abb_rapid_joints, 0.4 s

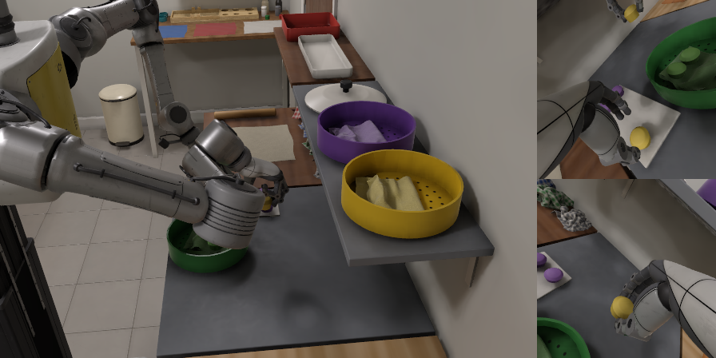R joints 67 19 -92 109 25 -83 101, 532 121 165, 0 1 -100, 98 21 0, 32, tips 14 25 133, 25 74 136, 7 73 135, -11 44 66. L joints 49 85 -117 117 -44 -26 123, 391 360 71, 0 0 -100, -91 42 0, 58, tips 13 -14 134, 25 -88 135, 7 -88 135, -11 -43 71. Torso joints 859. Base. Camera 464 -963 919, 6 84 -54, 100 -9 -3
T_ROB_R: MoveAbsJ [67.3,18.7,-91.9,108.6,25.4,-83.4,101.3], vmax, fine, tool0;
T_ROB_R: g_MoveTo 31.9;
T_ROB_R: Set_thumb [14.5,25.2,133.5];
T_ROB_R: Set_index [25.2,74.2,135.5];
T_ROB_R: Set_middle [6.7,72.6,135.4];
T_ROB_R: Set_ring [-10.8,44.5,65.8];
T_ROB_L: MoveAbsJ [49.1,85.2,-117.1,116.9,-43.7,-26.3,122.6], vmax, fine, tool0;
T_ROB_L: g_MoveTo 57.6;
T_ROB_L: Set_thumb [12.6,-13.9,133.9];
T_ROB_L: Set_index [25.3,-87.7,135.3];
T_ROB_L: Set_middle [6.7,-87.8,135.1];
T_ROB_L: Set_ring [-10.7,-43.4,71.1];
Set_torso [859.4];
Set_base [0.0,0.0,0.0];

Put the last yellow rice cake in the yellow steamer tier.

T_ROB_R: MoveAbsJ [69.4,23.7,-88.6,115.2,29.1,-87.5,102.0], vmax, fine, tool0;
T_ROB_R: g_MoveTo 17.0;
T_ROB_R: Set_thumb [13.5,29.4,132.7];
T_ROB_R: Set_index [25.6,72.5,134.6];
T_ROB_R: Set_middle [6.7,71.7,134.6];
T_ROB_R: Set_ring [-10.8,44.5,65.7];
T_ROB_L: MoveAbsJ [47.6,83.0,-116.6,113.9,-46.0,-26.5,125.3], vmax, fine, tool0;
T_ROB_L: g_MoveTo 57.5;
T_ROB_L: Set_thumb [12.6,-14.1,134.6];
T_ROB_L: Set_index [26.1,-88.1,135.3];
T_ROB_L: Set_middle [7.5,-87.7,135.1];
T_ROB_L: Set_ring [-10.7,-43.3,71.1];
Set_base [0.1,-0.1,0.0];
